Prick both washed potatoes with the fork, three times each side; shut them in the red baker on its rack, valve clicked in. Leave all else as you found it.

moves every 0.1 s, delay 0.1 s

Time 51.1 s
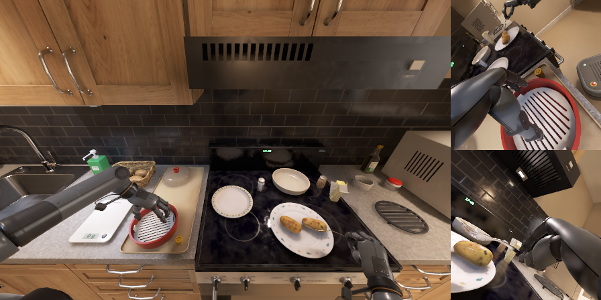C530 R613636326525558578521418554000t517541623i524555624m506553624r487551621e557632198 L426636349497600499400497498086t517503623i528401625m506401624r483399621e382575268

R499491506500495492500 L541462517494493497500t500490501i500502500m500502500r501507500
R499482511501491483500 L549459519494492497500t500498500i500499500m500501500r500501500
R497474515501487476500 L555459517494490496500t500496500i500504500m500502500r500502500e508480530
R493469517501484473500 L559466512495488495500t500486500i499512500m500507500
R489468516502483471500 L562476509496487495500t499500500i500502500m500502500
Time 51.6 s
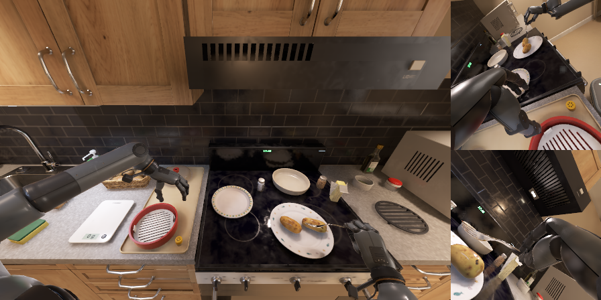C530 R612627331528549582488417554000t517541623i524555624m506553624r487551621e567630198 L451615357503599488402501483070t517495624i528409625m506409624r483408621e385567281

R484469516502483471500 L564486507497486493500t500504500i500498500
R480471516501483471500 L564493506497485491500
R476473514501483471500 L564498507495485490500i500499500
R474475512502483471500 L565500508494486489500
R471478511502482470500 L567501508494488488500
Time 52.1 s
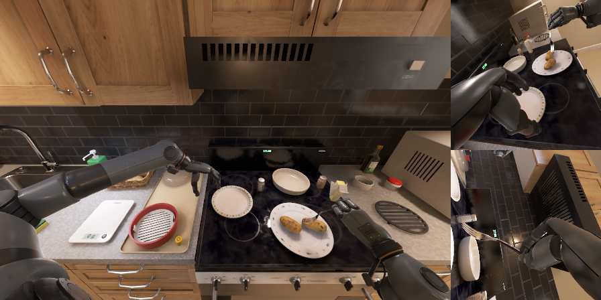C530 R601610340523532592431439539000t517541623i524555624m506553624r487551621e590622202 L487609361519596482411510456070t517496624i527410625m506410624r484410621e391565295

R468481509501483471500 L567502507494489489500
R466484507501483471500 L567502505494488491500
R469489504501485474500 L563505505494487493500
R477493502501489481500 L555512509494484494500
R486496501500492489500 L550521511495483494500
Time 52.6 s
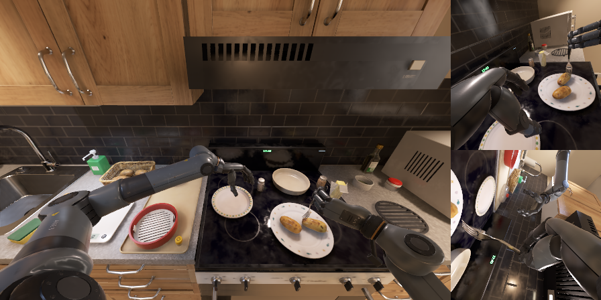C530 R584601344510521597402484513000t517541623i524555624m506553624r487551621e607609210 L522611364539589476426515435070t517496624i527410625m506410624r484410621e408580310

R493498500500496495500 L551531508497487495500
L557537501499493495500
L561536491501499496500
L561532483502503497500
L551523480503504498500
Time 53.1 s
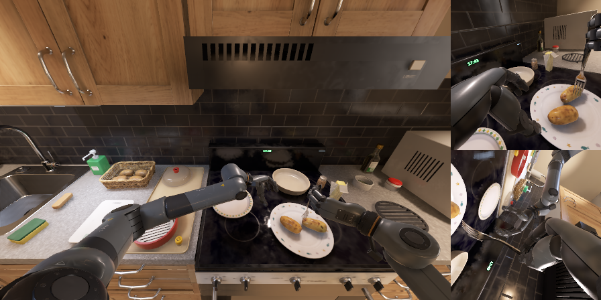C530 R581601345506521598401491508000t517541623i524555624m506553624r487551621e610606212 L553627365549585478437517425070t517496624i527410625m506410624r484410621e431597315

L537515482503504499500
L520508489
L507504495501501500500
L502502498
hold
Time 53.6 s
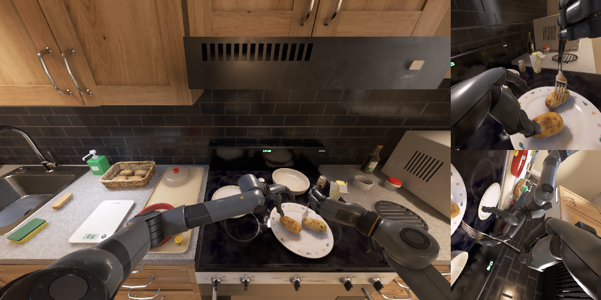C530 R581601345506521598401491508000t517541623i524555624m506553624r487551621e610606212 L566633359548585478433520428070t517496624i527410625m506410624r484410621e445603314

hold
R498502501 L501503497m500501501r500501500
R496505503 L502508493t500498500i500501500m500501500r500503500
R491510507501500500500 L504514489t500488500i500506500m500504500
R487514510 L505520487t500499500i500500499m500501500
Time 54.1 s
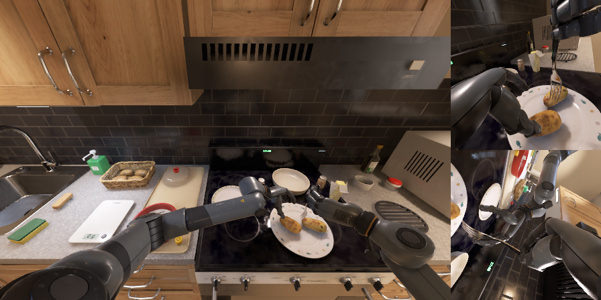C530 R580602346506520598401491508000t517541623i524555624m506553624r487551621e609606213 L567635357548585478433520428068t517496624i527411625m506411625r484412621e445604313

R488515509501500499500 L506525489t500489500i500506500m500504500
R491511506 L507528492t500504500i500499500m500501500
R496506503 L508527493
R499502501 L507525493m500499500
L504517495
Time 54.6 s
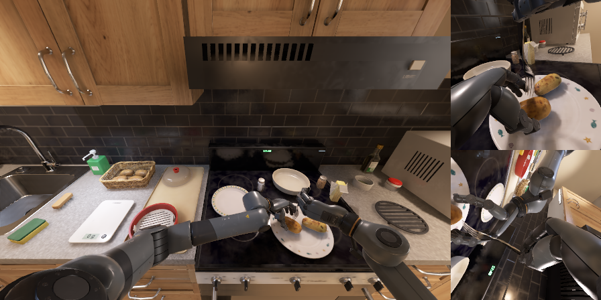C530 R576608349506519598401492508000t517541623i524555624m506553624r487551621e605610216 L571649351548585478433520428062t517492624i527414625m506414625r484413621e449610308

L501508498
L500502500
hold
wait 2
L500500500
L500502500
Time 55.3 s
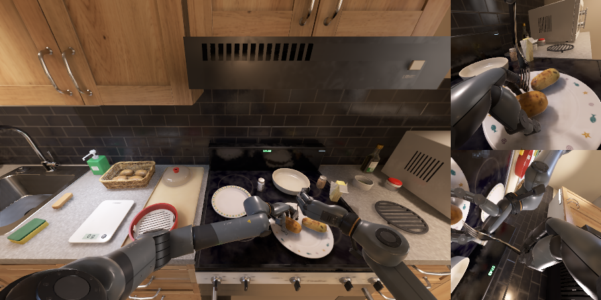C530 R576608349506519598401492508000t517541623i524555624m506553624r487551621e605610216 L571653351548585478433520428064t517493624i527413625m506413625r484413621e450612306

L500504500
L500505500
L500505500
L500500499
Rt507534482 Lt499500499
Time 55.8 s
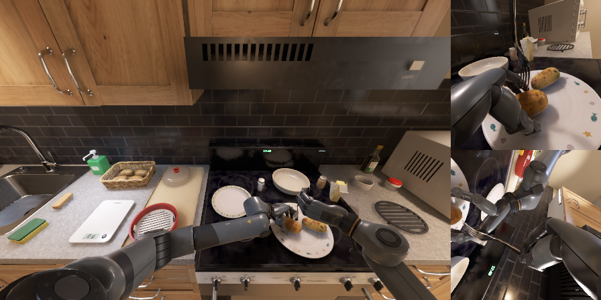C530 R576608350506519598401492508000t517541623i524555624m506553624r487551621e605610216 L572654351549585478433520428064t518494624i527413625m506413625r484413621e451612306

hold
hold
Lt499500500
hold
L500498500t500493500i499506500m500506500r500505500
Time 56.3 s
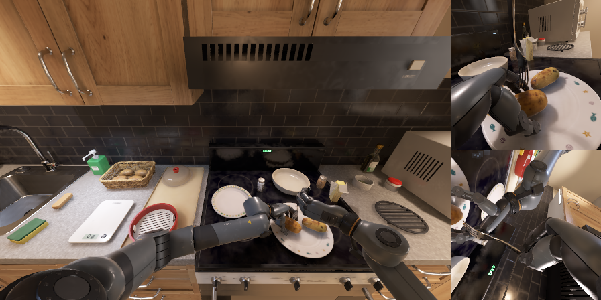C530 R576608349506519598401492508000t517541623i524555624m506553624r487550621e605610216 L572654351548585478433520428064t517493623i527413625m506413625r484413621e451613306

L500497500t500487500i499511500m500511500r501511500
L500496500t500487500i499512500m500512500r501512500
Lt500489500i500504500m500512500r501512500
Lt500501500m500500499r500505500
Lt502486498i499508499m500503499
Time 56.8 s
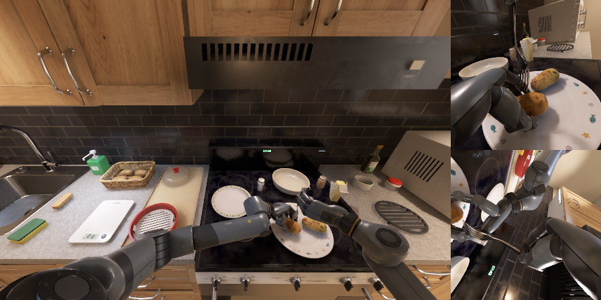C530 R576608349506519598401492508000t517541623i524555624m506553624r487550621e605610216 L572653351548585478433520428045t516484624i526422625m506423625r485425621e450612306

Lt503470492i499517496m500507497r500504499
Lt504459487i498522495m500511497r500506499
Lt504461487
Lt504460486i498525494m500514497
hold
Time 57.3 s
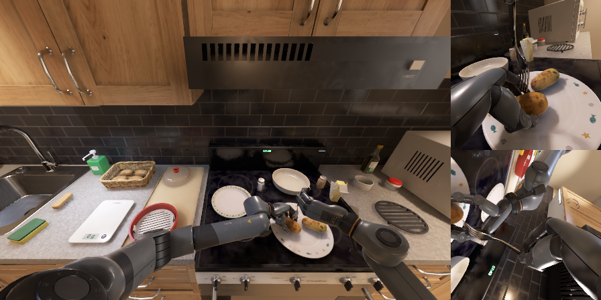C530 R576608349506519598401492508000t517541623i524555624m506553624r487550621e605610216 L572653351548585478433520428042t517482623i526423625m506423624r485427621e450612306

Lr500506499
Lm500514496
R499501500
R499503501
R498504502500500499500
R498505502
R499505502
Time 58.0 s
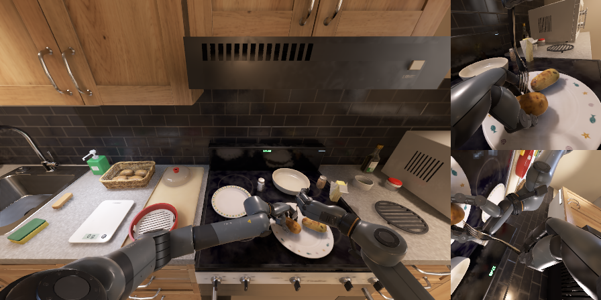C530 R575609350506519598401492508000t517541623i524555624m506553624r487550621e604611216 L572653351548585478433520428042t516482623i526424625m506424625r485427621e450612306

R499506501
R499506500
R500506499
R500506499t505534482i498475486
R500508500499500500500
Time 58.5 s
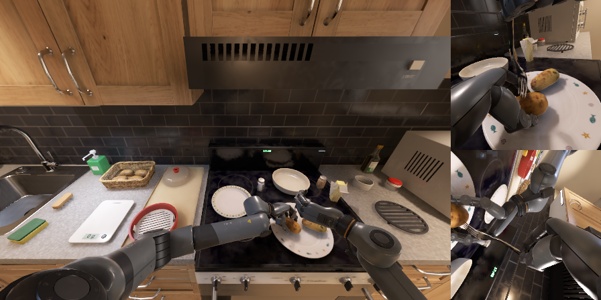C530 R575612351506519598401493508000t517541623i524555624m506553624r487550621e603612217 L572653351548585478433520428042t516482623i526424625m506424625r485427621e450612306

R500509500
R500510500
R500511500
R500512500
Rt507538478i498479490m500490495r500495498
